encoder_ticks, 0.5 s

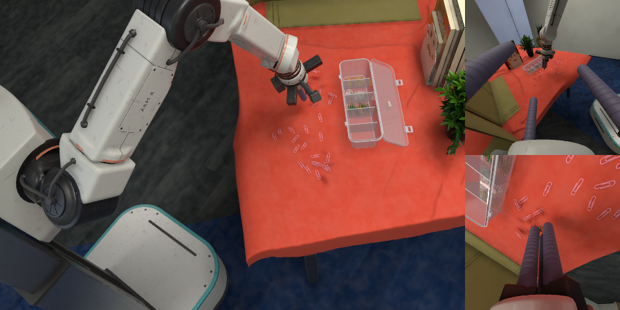R joints 129 9 -1 99 -18 -16 -102, 667 -312 73, 28 -5 -96, -85 -48 -22, 10. L joints 123 37 31 82 61 -83 86, 663 104 352, -7 -99 -15, -100 7 1, 116. Torso joints 718. Camera 54 -769 1117, 29 42 -86, 60 -78 -18
3516,2147,2036,3178,1841,1867,890,10,3445,2466,2395,2986,2740,1104,3022,116,718

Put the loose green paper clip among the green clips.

3548,2099,1932,3239,1740,2135,827,6,3444,2465,2396,2986,2740,1105,3021,116,718
